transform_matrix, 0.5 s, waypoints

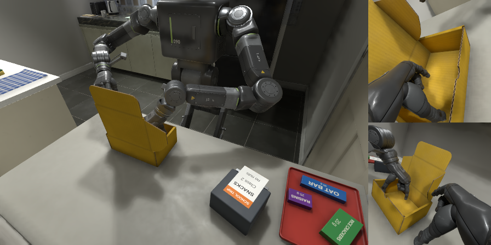R 418 -139 138, 19 49 -85, 77 46 44, 72, tips 15 -12 123, 15 106 123, 7 44 74, -10 40 66, -22 39 60. L 462 54 42, 0 0 -100, -67 74 0, 61, tips 18 8 123, 16 -92 127, 6 -43 74, -10 -40 66, -21 -39 60. Base. Camera 860 434 537, -68 -39 -62, -48 88 -3
right matrix: -0.606 0.772 0.190 0.418 0.741 0.462 0.488 -0.139 0.289 0.437 -0.852 0.138; gripper: 0.072; thumb: 0.015 -0.012 0.123; index: 0.015 0.106 0.123; middle: 0.007 0.044 0.074; ring: -0.010 0.040 0.066; little: -0.022 0.039 0.060
left matrix: -0.740 -0.673 -0.004 0.462 -0.673 0.740 0.002 0.054 0.002 0.004 -1.000 0.042; gripper: 0.061; thumb: 0.018 0.008 0.123; index: 0.016 -0.092 0.127; middle: 0.006 -0.043 0.074; ring: -0.010 -0.040 0.066; little: -0.021 -0.039 0.060
base: 0.000 0.000 0.000

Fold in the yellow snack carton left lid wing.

right matrix: -0.704 0.707 0.067 0.412 0.699 0.673 0.241 -0.088 0.125 0.216 -0.968 0.136; gripper: 0.073; thumb: 0.015 -0.013 0.123; index: 0.015 0.106 0.124; little: -0.021 0.039 0.060
left matrix: -0.740 -0.672 0.019 0.459 -0.669 0.733 -0.122 0.103 0.068 -0.103 -0.992 0.125; gripper: 0.071; thumb: 0.016 0.011 0.123; index: 0.015 -0.105 0.124; ring: -0.010 -0.041 0.065; little: -0.022 -0.039 0.059
